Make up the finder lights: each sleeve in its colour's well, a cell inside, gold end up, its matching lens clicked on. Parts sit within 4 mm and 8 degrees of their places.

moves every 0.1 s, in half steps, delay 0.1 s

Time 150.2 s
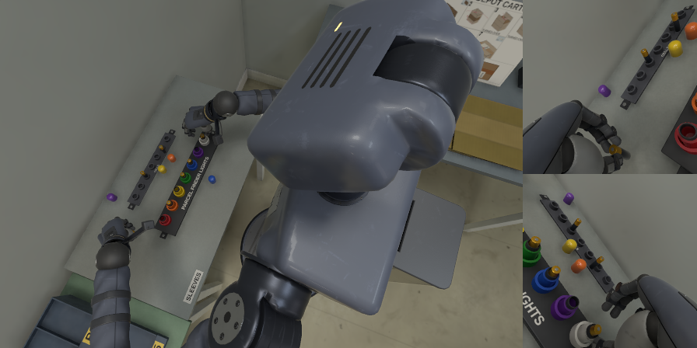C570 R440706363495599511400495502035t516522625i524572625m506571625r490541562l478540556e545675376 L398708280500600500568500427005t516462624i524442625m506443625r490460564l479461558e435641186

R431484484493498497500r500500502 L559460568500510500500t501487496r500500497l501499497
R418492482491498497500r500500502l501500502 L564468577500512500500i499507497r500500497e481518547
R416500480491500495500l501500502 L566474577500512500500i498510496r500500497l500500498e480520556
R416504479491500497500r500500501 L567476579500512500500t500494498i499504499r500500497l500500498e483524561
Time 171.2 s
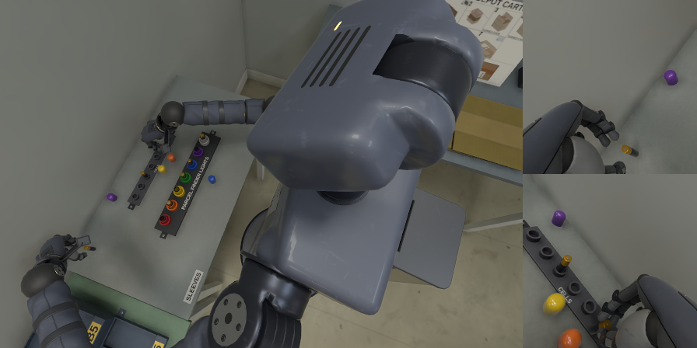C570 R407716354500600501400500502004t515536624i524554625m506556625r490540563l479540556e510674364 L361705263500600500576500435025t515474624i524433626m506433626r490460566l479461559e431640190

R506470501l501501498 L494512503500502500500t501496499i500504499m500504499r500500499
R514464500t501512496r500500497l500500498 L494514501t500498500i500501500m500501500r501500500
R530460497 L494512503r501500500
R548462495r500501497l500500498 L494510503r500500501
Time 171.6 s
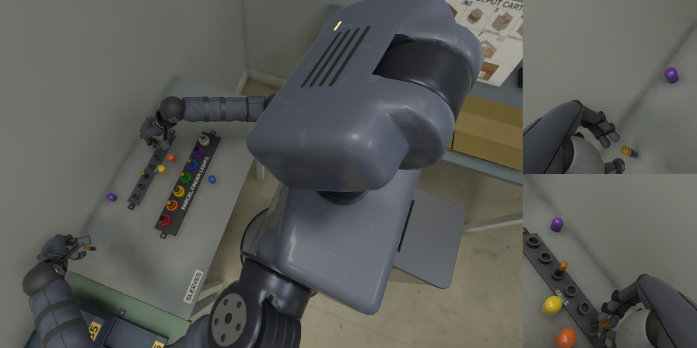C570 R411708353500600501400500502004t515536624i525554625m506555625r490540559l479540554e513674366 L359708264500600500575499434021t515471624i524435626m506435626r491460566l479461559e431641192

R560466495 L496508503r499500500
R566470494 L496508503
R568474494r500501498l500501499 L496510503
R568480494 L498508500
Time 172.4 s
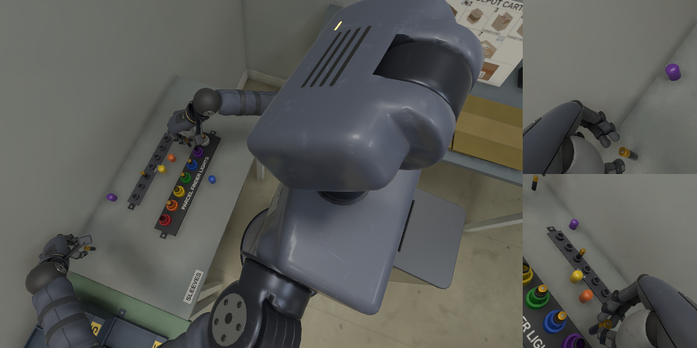C570 R438700352500600500400500502004t515536624i525554625m506555625r490542556l478542551e535677372 L358711264500600500575500434021t515472625i524435626m506435626r490460566l479461559e430643194

R518510499 L500502502
R506510499 L498502502
hold
R500502500
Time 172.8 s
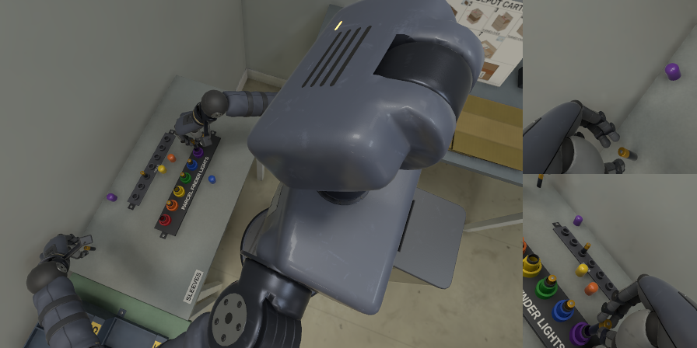C570 R440701351500600500400500502004t515536624i525554625m506555625r490543556l478542551e537677372 L358712265500600500575500434021t515472625i524435626m506435626r490460566l479461559e430643194

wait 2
R498508500 L502506502
R498516500 L504514501
R498520498 L504522501
R500518498 L502524500
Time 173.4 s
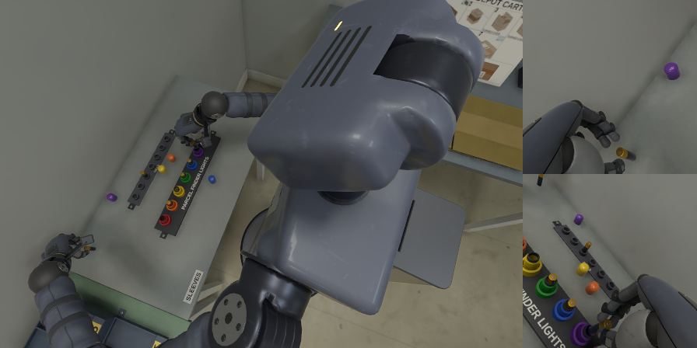C570 R439704352500600500400500502004t515536624i525554625m506555625r490543556l478542551e538678372 L358713265500600500575500434021t515472625i524435626m506435626r490460566l479461559e431644195

R500522500 L502522500e499502504
R502528500 L502514502
R502526500
R502518500 L500502500
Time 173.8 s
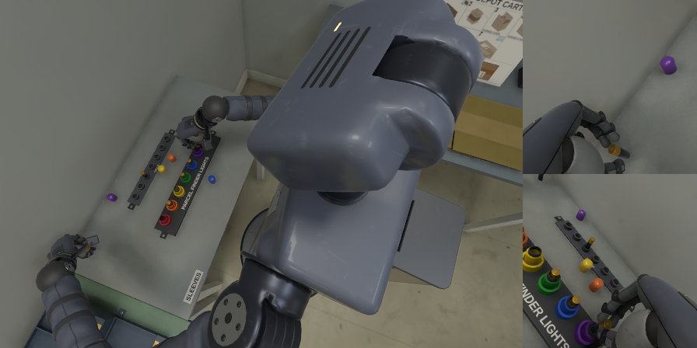C570 R440709351501600500400501502004t515536624i525554625m506555625r490543556l478542551e539678371 L358717265500600500575500434021t515472625i524435626m506435626r490460566l479461559e430644196

R502514500
R500512500
R500508500
hold
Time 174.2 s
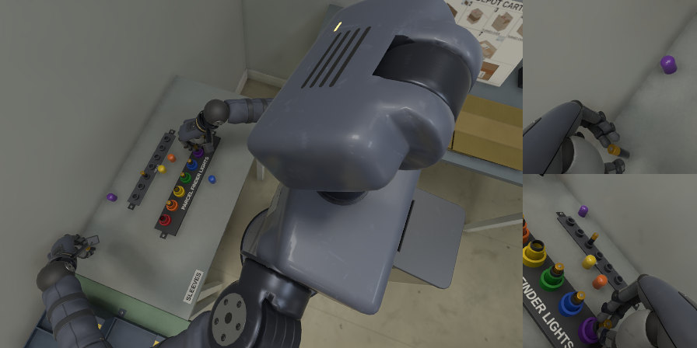C570 R440712351501600500400501502004t515536624i525554625m506555625r490543556l478542551e540679370 L358718265500600500575500434021t515472625i524435626m506435626r490460566l479461559e430645196

hold
hold
Lt500494500i500506500m500506500
L500502500
Li500507500m500506500
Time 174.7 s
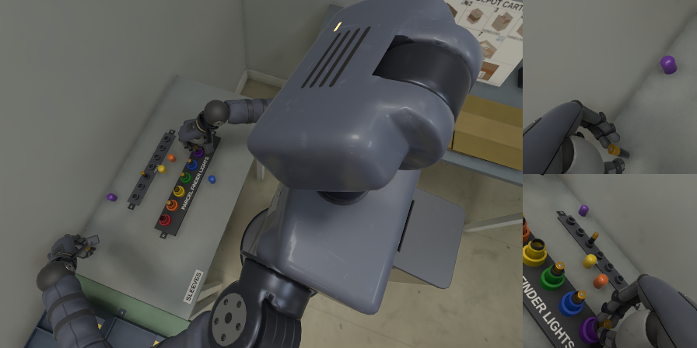C570 R440712351501600500400501502004t515536624i525554625m506555625r490543556l478542551e540679370 L358718265500600500575500434013t515468625i524439626m506439626r490460566l479461559e430645196

Lt500495500i500507500m500506500
Lt500495500i500507500m500506500
Lt500499500i500507499m500506499
Lt500494498i499504498m500503498
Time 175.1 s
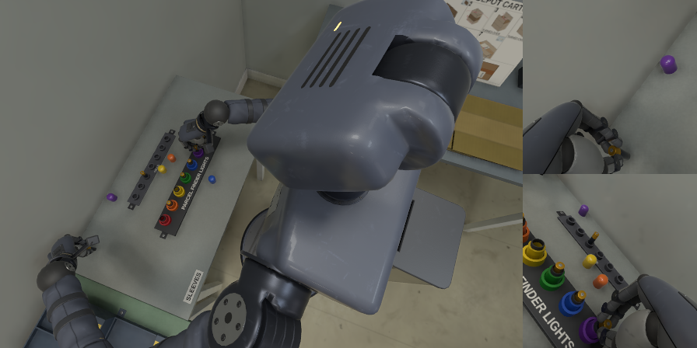C570 R440712351500600500400500502004t515536624i525554625m506555625r490543556l478542551e540679370 L358718265500600500575500434006t515466625i525446626m506444626r490460566l479461559e430645196

Lt501488496i498504498m500504497r500500497l500500498
Lt502482493i498505497m500505496
Lt502484494r500500497l501500497
Rt500509497i498495498m500494497 Lt502486495i498507497m499507496r500500497
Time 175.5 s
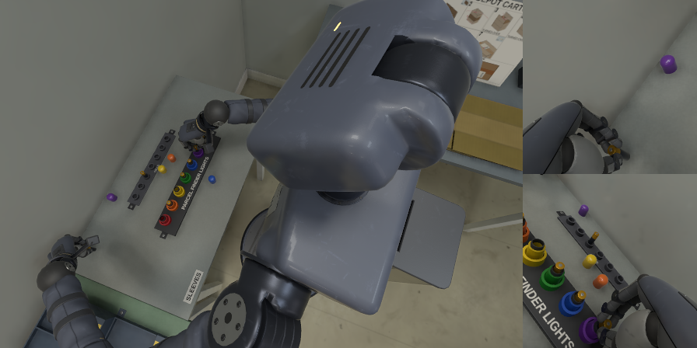C570 R440712351501600500400501502004t515536624i525554625m506555625r490543556l478542551e540679370 L358718265500600500575500434004t515463624i524445626m506443625r490460563l479461557e430645196

R500500500t500503499i499498499m500498499 Lt501488496i498508497r500500497l501499498
R500502500t500499500i500501500m500501500 Lr500500497l500500498
Rt500498500i500502500m500502500
Rt500497500i500503500m500503500 Lr500499497l500500498
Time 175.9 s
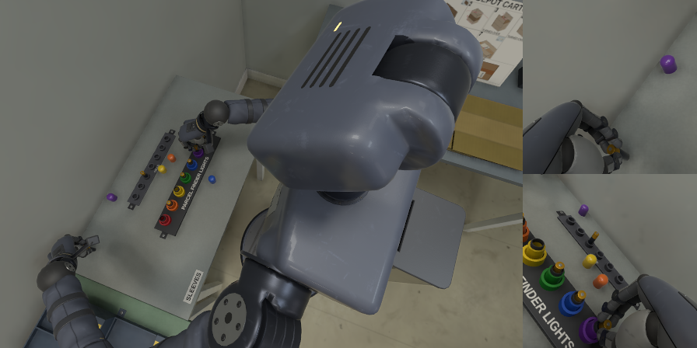C570 R440712351501600500400501502007t515534624i524555625m506557625r490543556l478542551e540679370 L358718265500600500575500434003t515463624i524446625m505444625r490460560l479460554e430645196

R500492500t500496500i500504500m500504500 L502500500
R502484498t500488500i500515500m500513500r500500503l501498504 L502498500
R503474495i500515500m500514500r500499504l500499503 L500488500r500499498l500499498
R506470489500498500500m500510500r500498507l501498506 L502474502
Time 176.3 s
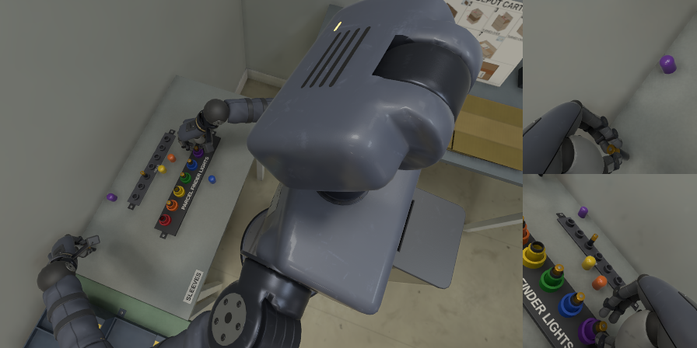C570 R440709351500600500400500502030t515524624i524568625m506569625r490542558l478540554e540679370 L358717265500600500575500434003t515463624i524446625m505444625r490459558l478460552e430644196

R514476474500496500500r500499504l500500503 L516462510
R524488458500492500500r500500504l500500503 L534456521500502500500r500499499l500499499
R532500443500488500500i499500500r500500502l500500502 L554460536500504500500
R536510434500486500500r500500502 L572468550500506500500
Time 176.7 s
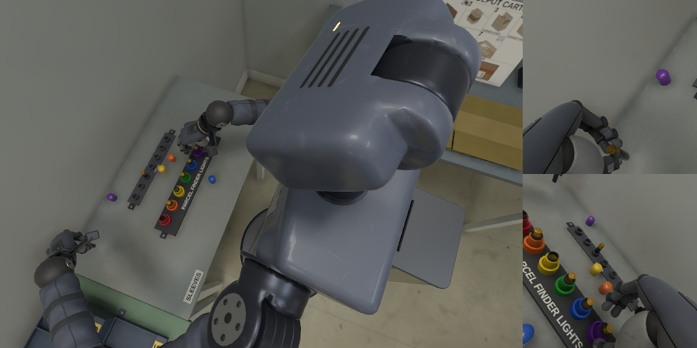C570 R444706342500600500400500496037t515521624i524572625m506572625r490541564l478540558e542679369 L365709270500600500574500433003t515463624i524446625m505444625r490458556l478458551e431642192

R536518432500484500500r500500502 L584478558500508500500
R534524434500484500500l501500501 L586484560500510500500
R528528445500490500500r500499501 L586486560500512500500
R522530458500494500500 L586486558500512500500
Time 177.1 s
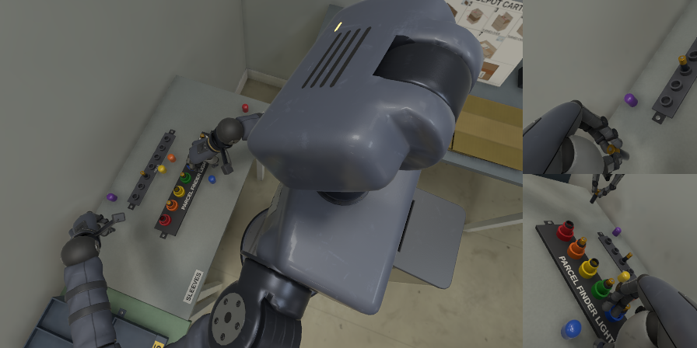C570 R452711329500600500401500486037t515521624i523572625m506572625r490541566l479540559e547681364 L383704283499600500569500428003t515463624i524446625m505444625r490458556l478458551e432644192

R512526476l500499501 L584486558500512500500
R507520491 L584484560502512498500e496514525
R502510500 L584486560500510498500e494516529
L584486560500510500500
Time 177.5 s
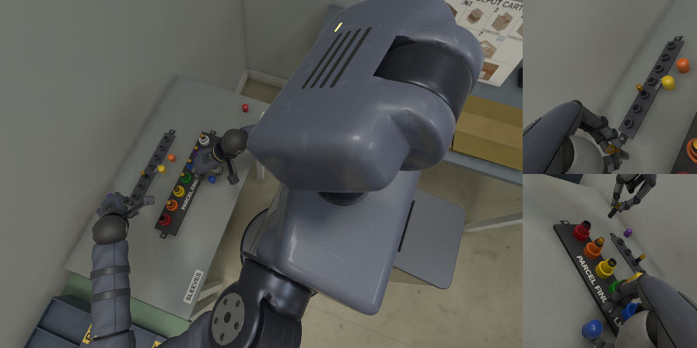C570 R454715326500600500401500485037t515521624i523572625m506572625r490540566l478539560e549682363 L401701296500600500563500422003t515463624i524446625m505444625r490458556l478458551e432648197

R500500500 L586486558500510500500
L585488556500510500500
L579496555500508500500
L570504548500506498500
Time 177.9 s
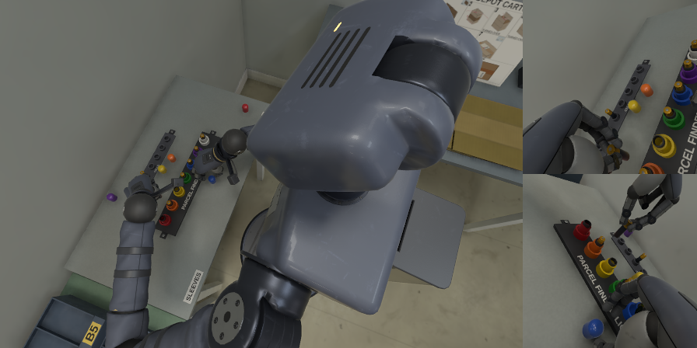C570 R454715325500600500401500485037t515521624i523572625m506572625r490540566l478539560e549682362 L419699309499600500558501418003t515463624i524446625m505444625r490458556l478458551e432655207

L548514533500504498500
L525518516
L509512505
hold
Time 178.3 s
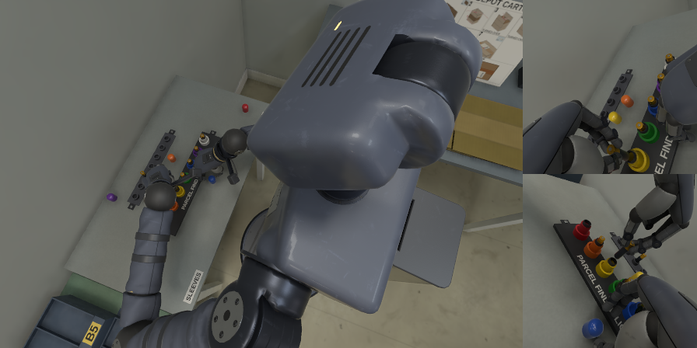C570 R454715326500600500401500485037t515521624i523572625m506572625r490540566l478539560e549682362 L426702313500600500556500417003t515463624i524446625m505444625r490458556l478458551e434658212

L500500500
hold
R500502502 L500502502
R500510500 L498508502
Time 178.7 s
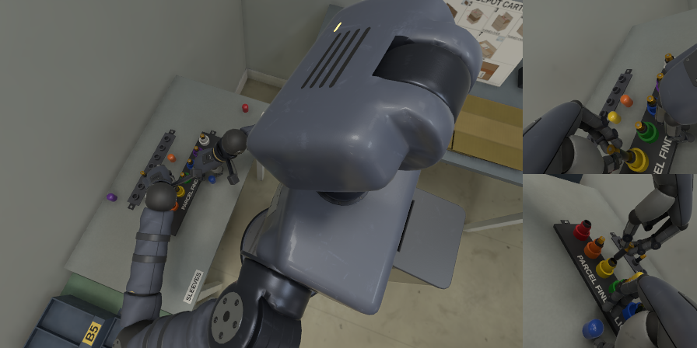C570 R454715326500600500401500485037t515521624i523572625m506572625r490540566l478539560e549682363 L426702314500600500556500417003t515463624i524446625m505444625r490458556l478458551e434659212

R500520500 L498514502
R500528500 L498516500
R502532500 L500518500
R502528500 L500522500e502502500
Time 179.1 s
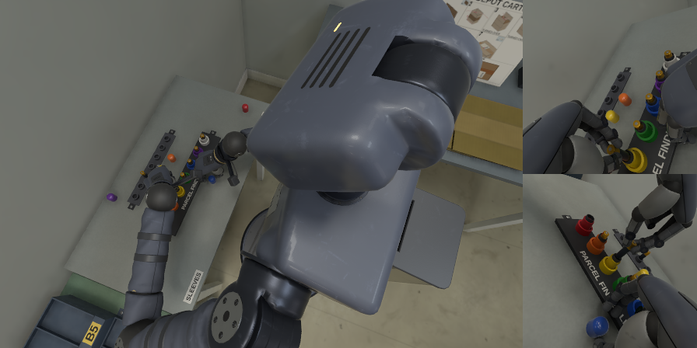C570 R454721326500600500401500485037t515521624i523572625m506572625r490540566l478539560e551682362 L426706314500600500556500417003t515463624i524446625m505444625r490458556l478458551e435660212

R500520500 L500526500e504502499
R500510500 L498524500e506504499
L500520500e506506499
L502514500
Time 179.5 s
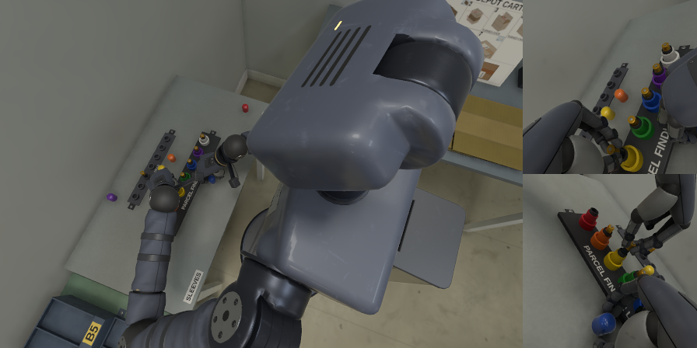C570 R454724326500600500401500485037t515521624i523572625m506572625r490540566l478539560e551682361 L425711314500600500556500417003t515463624i524446625m505444625r490458556l478458551e436660212

R500500500 L502510498
L500506498
hold
L500500500
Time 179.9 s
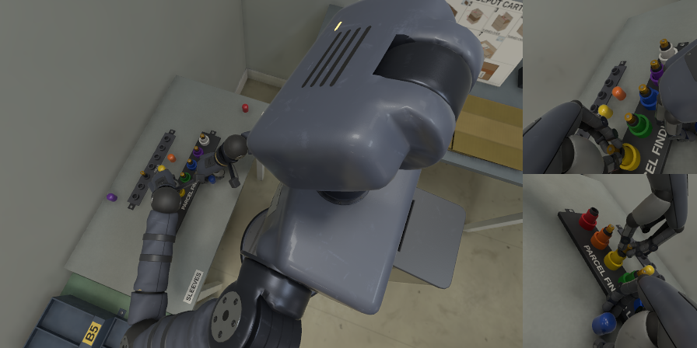C570 R454724326500600500401500485037t515521624i523572625m506572625r490540566l478539560e551682361 L425712314500600500556500417003t515463624i524446625m505444625r490458556l478458551e436661212

hold
Rt500503500i500497500m500496500 Lt500491497i498506498m500506498r500499500
Rt500510500i500490500m500495500 L500500500t500497499i499502499m500502499
R500502500i500493500m500495500 L500502500t500501500i500499500m500499500r500501500
Rt500503500i500495500m500495500 Lt500502500i500498500m500498500r500501500
Rt500498500i501500500m500495500 L500500500t500503500i500497500m500496500
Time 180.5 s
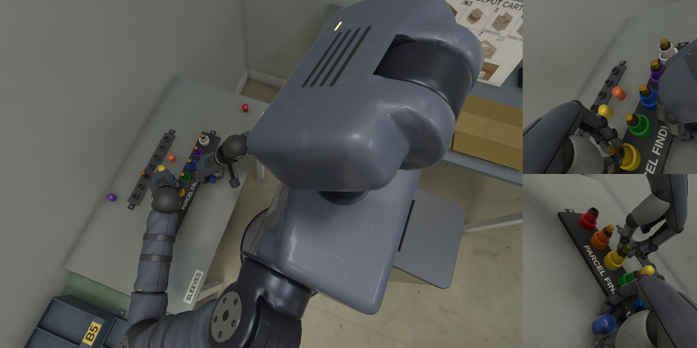C570 R454724326500600500401500485023t515529624i524565625m506567625r490540566l478539560e551682361 L426712314500600500556500417006t515465624i524445625m505443625r490458556l478458551e436661212

Rt501502499i500498499m500499499l501500499 L500494500t500504500i500496500m500495500
Rt501506499i499497499m500499499r500500497l501500497 L500486500t500506500i500490500m500492500r500500503l500501503
Ri499497499 L496476503t500504500i500492500m501495500r500501503
Ri500496499r500500497l501500497 L491470505r500501507l501502506
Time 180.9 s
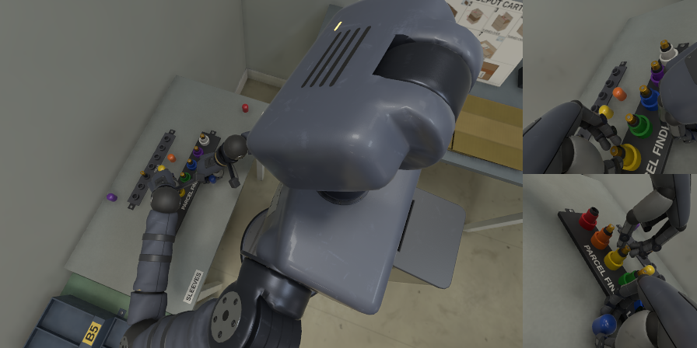C570 R454724326500600500401500485021t515529624i524564625m506565625r490540564l479539558e551682361 L425710314500600500556500417018t515470624i524438625m505436625r490458558l478459552e435660212

Rt500506499i500495499m500498499r500500497l501501497 L477472512l501501503
R500498500t500507498m500497499 L462478518
R498488500t500508498i499495499r500500497l500500498 L447486526r500500502l500500502
R494474503t501509498i499494499m500496499r500501497l500500498 L438492532r500500502
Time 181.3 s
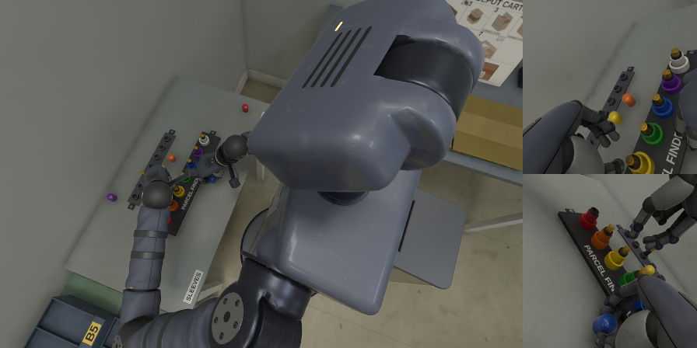C570 R454724326500600500401500485020t515530624i524564625m506564625r490540561l479540555e551682361 L419705317500600500556500417021t515471624i524435625m506435625r490459563l479460556e432658216

R480454513t501508498l500500498 L434498532
R463440526500504500500r500501498l500501498 L432502533r500500502l500500502e481482535
R449436538498508500500r500501498 L434506532
R442438543498508500500 L438510530500500502500
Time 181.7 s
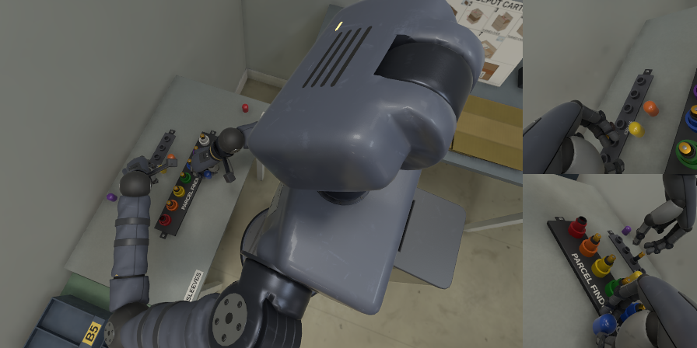C570 R447712331500600500401500488019t515530624i524563625m506564625r490541557l478540552e543682364 L403705324500600500556500417021t515471624i524435625m506435625r491460566l478461559e428654224

R442448543500508500500 L449516526
R449464536500506500500r500501499l500501499 L463520520
R465488526500504500500 L477518510
R482504515 L490514503
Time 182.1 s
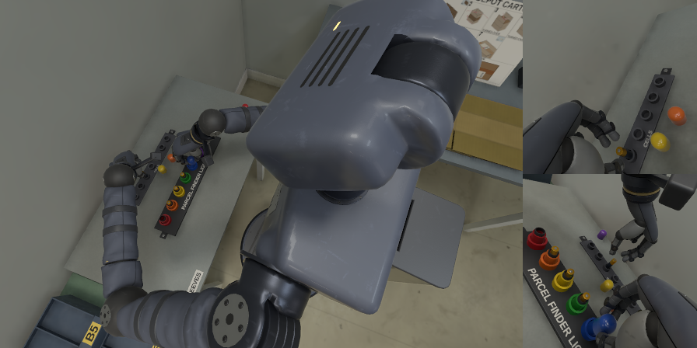C570 R436704338500600499400500492019t515530624i524563625m506564625r490542556l478541551e532680366 L394709328500600500556500417021t515471624i524435625m506435625r490460566l478461559e427654230

R495508505
L502502500
hold
hold
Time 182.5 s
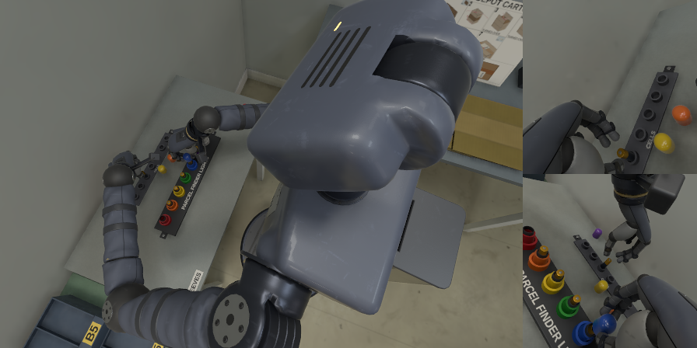C570 R435705339500600500400500492019t515530624i524563625m506564625r490542556l478541551e532680366 L394710328500600500556500417021t515471624i524435625m506435625r490460566l478461559e428654231

R500510498 L500508500
R500520498 L500516500
R500524498t502508498m500497499r499501499 L502522500
R500522500 L502522500
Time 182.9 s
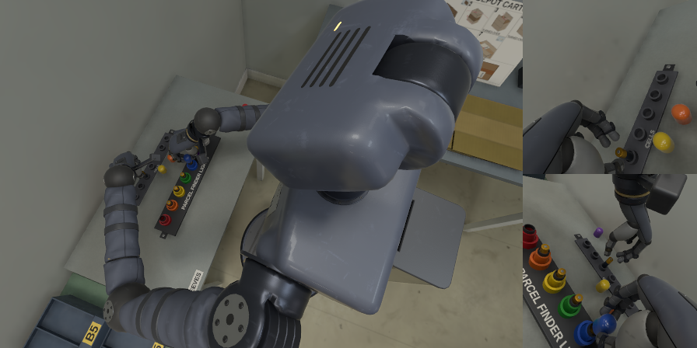C570 R435708339500600500400500492019t515530624i524563625m506564625r490542556l478541551e533680365 L394712329500600500556500417021t515471624i524435625m506435625r490460566l478461559e429655231

R500520500 L502520500
R500516500 L500514500
R500510500
R500506500
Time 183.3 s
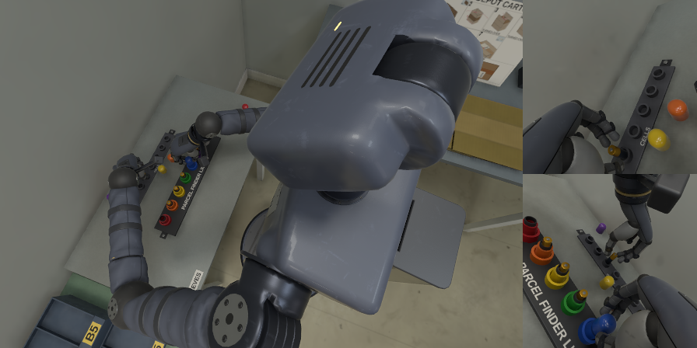C570 R435712339500600500400500492019t515530624i524564625m506564625r490543556l478541551e533680365 L394716329500600500556500417021t515471624i524435625m506435625r490460566l478461559e429656232

L500500500
hold
hold
Rt500504499i499497499m500499499
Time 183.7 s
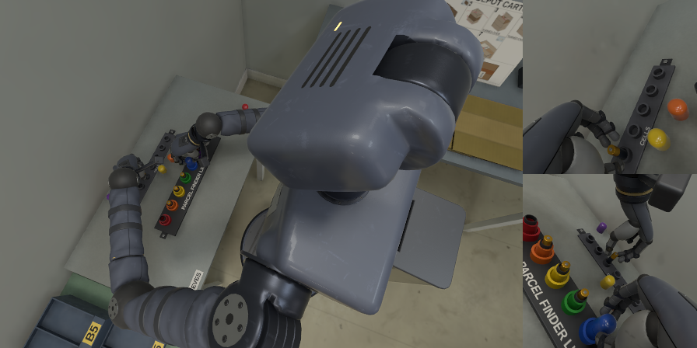C570 R435712339500600500400500492019t515530624i524563625m506564625r490543556l478541551e534681365 L394716329500600500556500417021t515471624i524435625m506435625r490460566l478461559e429656232

Rt500499500i500499500m500499500
Rt500499500i500502500m500502500
Rt500498500i500502500m500502500
Ri500502500m500502500
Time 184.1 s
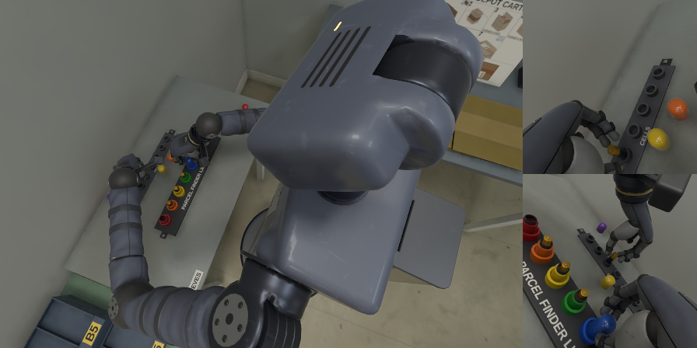C570 R435712339500600500400500492022t515528624i524565626m506565625r490543556l478541551e534681365 L394716329500600500556500417021t515471624i524435625m506435625r490460566l478461559e429656232

hold
R500496500i500502500r500499502l501499502
R500490500m500501500r500498506l501498505
R500482500r500499504l500499504
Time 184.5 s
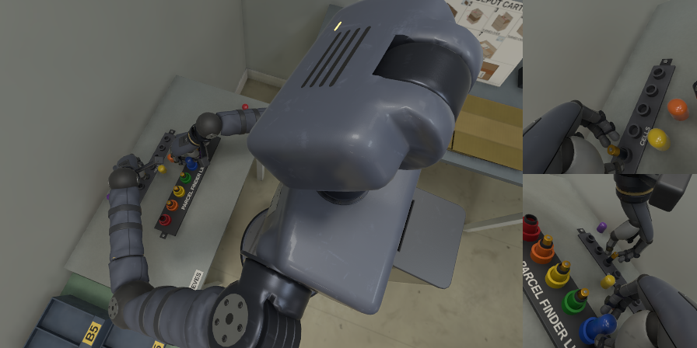C570 R435712339500600500400500492025t515527624i524567626m506566625r490542557l478541552e533680365 L394716329500600500556500417021t515471624i524435625m506435625r490460566l478461559e429656232

R500476500r501498504l500499502
R500476500r500499505l500500502
R500480500
R500488500r500501503
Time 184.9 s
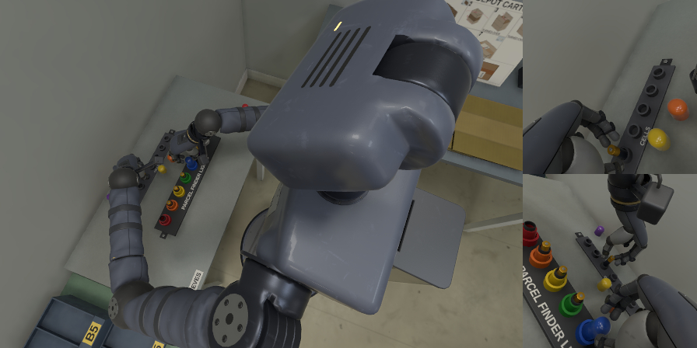C570 R435707339500600500400500492026t515527624i524568626m506567625r490540564l478539556e532680366 L394716329500600500556500417021t515471624i524435625m506435625r490460566l478461559e429656232

R500496500l501500502
Rr500500501
hold
Rl500500501
Rt500507501i500494500m500493501
Rt500509501m500490501
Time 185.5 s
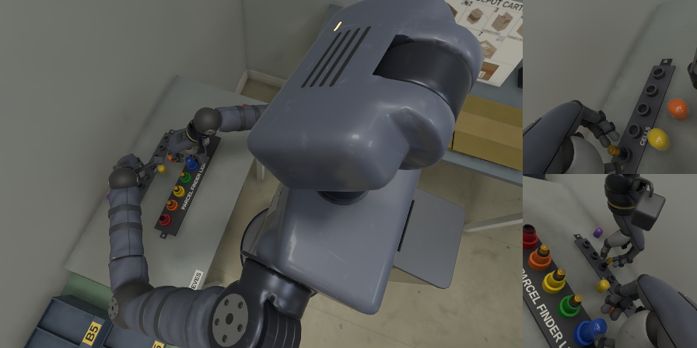C570 R435706339500600500400500492023t515528624i524566626m506566625r490540566l479539559e532680366 L394716329500600500556500417021t515471624i524435625m506435625r490460566l478461559e429656232

Rt500504500i500494500m500495500
Rt500505500i500494500m500496500
Rt501508497i499495498m500496498r500500499
Rt500503500i500497500m500498500r500501500
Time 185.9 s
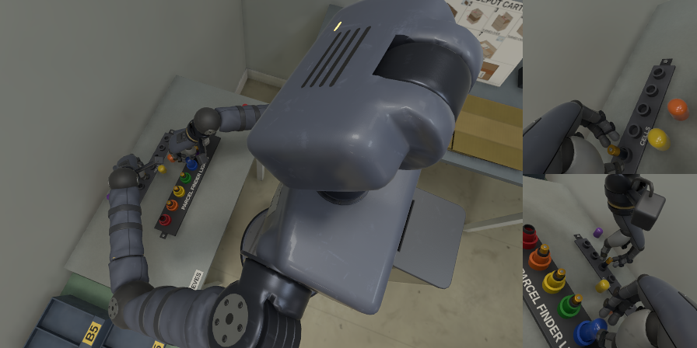C570 R435706339500600500400500492009t515535625i524559626m506559626r490540566l478540559e532680366 L394716329500600500556500417021t515471624i524435625m506435625r490460566l478461559e429656232

Ri500499500r500500501
Rr500500501
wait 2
R500502500
R500504500
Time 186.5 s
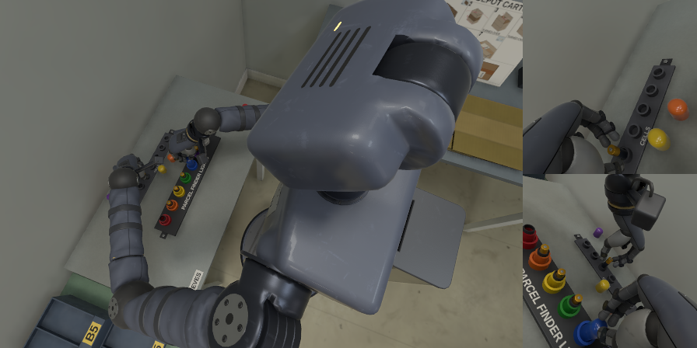C570 R435706339500600500400500492006t515537625i524557625m506557625r490540566l478540559e532680366 L394716329500600500556500417021t515471624i524435625m506435625r490460566l478461559e429656232

R500510500
R500516500
R502524500
R504532499m501503502
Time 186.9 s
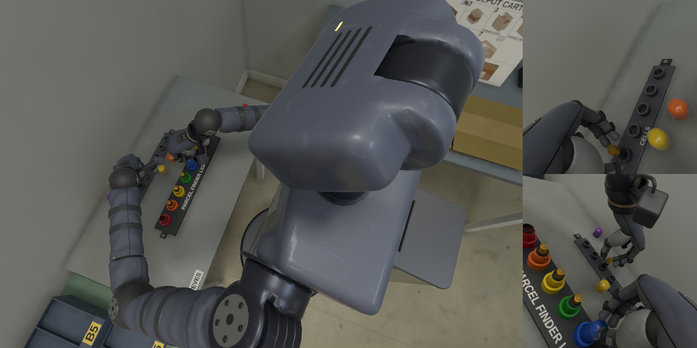C570 R434707339499600500400499492005t515536625i524557625m506555623r490540566l478540559e532680366 L394716328500600500556500417021t515471624i524435625m506435625r490460566l478461559e429656232

R504538499
R504540499m501504503
R504540499t500501499m501505504
R504540501
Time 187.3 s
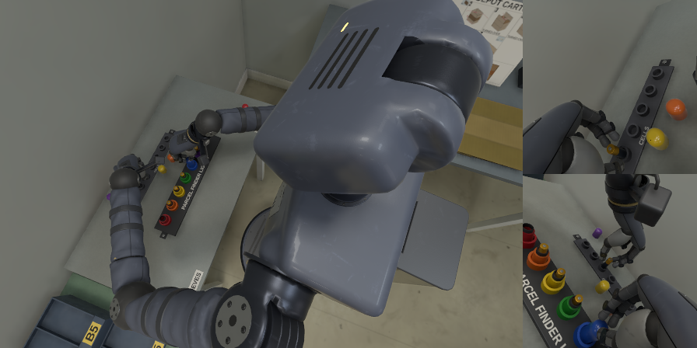C570 R434708339498600500400498493006t515535625i524557625m506555623r490540566l478540559e532680365 L395716328499600500556501417021t515471624i524435625m506435625r490460566l478461559e429656232

Rm500506505
Rm500506504
Rt501508498i499497499m500502502r500500498
R506530501t501507498i499498499m500503502
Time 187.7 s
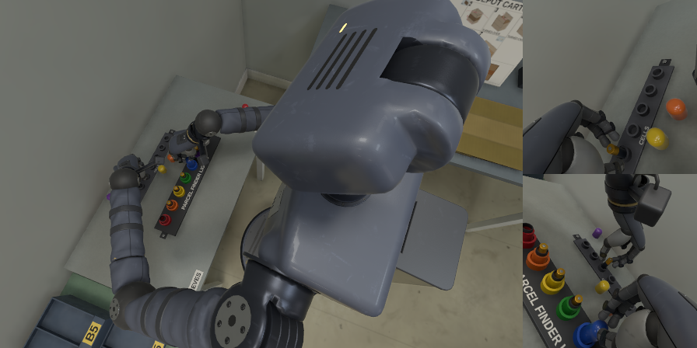C570 R434708339498600500400498492006t515535624i524557625m506555622r490540566l478540559e532680365 L395716328499600500556501417021t515471624i524435625m506435625r490460566l478461559e429656232

R506512501t501500500i500503500m500507503r500500499
R504502501t500493501i501510501m500510503r500500501
R502502500t500490501i500511501m500511503
Rt500490501m500511503
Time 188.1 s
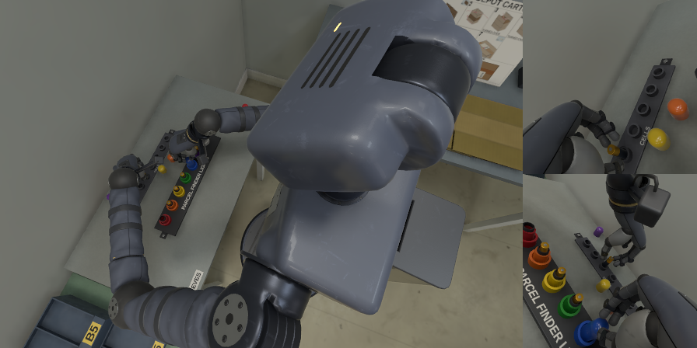C570 R435708339500600500400500492018t515531624i524564625m506563624r490540566l478540559e532680366 L394716329500600500556500417021t515471624i524435625m506435625r490460566l478461559e429656232

R502504498t500495500i500503500
R500506500t500499500m500501500
R500512500
R502516500
